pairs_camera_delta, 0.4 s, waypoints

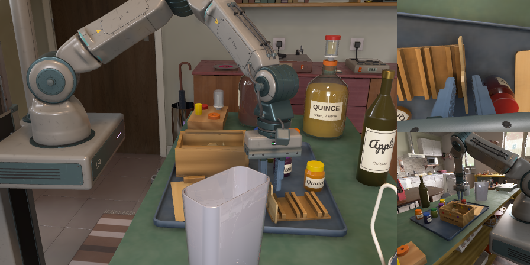R 156 114 825, 1 94 34, -100 4 -8, 21. Camera 466, -1 -94 -35

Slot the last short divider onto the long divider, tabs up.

position x=+0 y=-4 z=-2 grip=-21
